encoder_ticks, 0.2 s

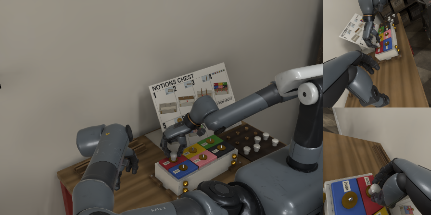R joints 89 59 -93 118 66 -41 45, 552 3 119, 0 0 -100, 70 72 0, 18, tips 12 29 123, 25 63 125, 6 64 124, -14 43 57. L joints 91 116 -83 136 125 -51 -28, 438 261 210, 1 0 -100, -52 85 0, 66, tips 17 -6 124, 27 -88 125, 6 -88 125, -13 -40 67. Torso joints 589. Base. Camera -333 623 936, 73 -47 -50, -54 -84 0
3063,2723,993,3391,2794,1587,2561,18,12,29,123,25,63,125,6,64,124,-14,43,57,3079,3372,1104,3596,3474,1471,1730,66,17,-6,124,27,-88,125,6,-88,125,-13,-40,67,589,0,0,2048

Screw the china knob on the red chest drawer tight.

3061,2722,992,3392,2784,1582,2576,3,30,61,110,24,49,120,6,48,117,-13,42,57,3079,3371,1104,3595,3474,1470,1731,66,17,-6,124,28,-88,125,6,-88,125,-13,-40,67,589,0,0,2048
